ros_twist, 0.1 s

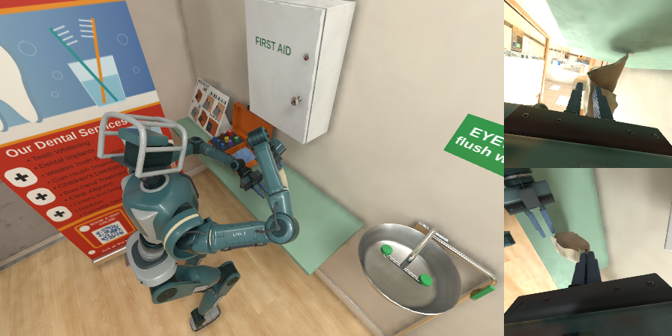R 470 -179 295, 49 0 -87, 87 0 49, 2. L 435 -134 97, 8 -96 -25, 100 9 -1, 20. Base. Camera -4 -684 935, 41 60 -69, 81 -59 -4

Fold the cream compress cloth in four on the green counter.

right_twist: {linear: {x: 0.000, y: 0.000, z: 0.000}, angular: {x: 0.00, y: 0.00, z: 0.00}}
right_gripper: {position: 0.000}
left_twist: {linear: {x: 0.006, y: -0.031, z: -0.014}, angular: {x: 0.00, y: 0.00, z: 0.00}}
left_gripper: {position: 0.020}
cmd_vel: {linear: {x: 0.000, y: 0.000}, angular: {z: 0.00}}
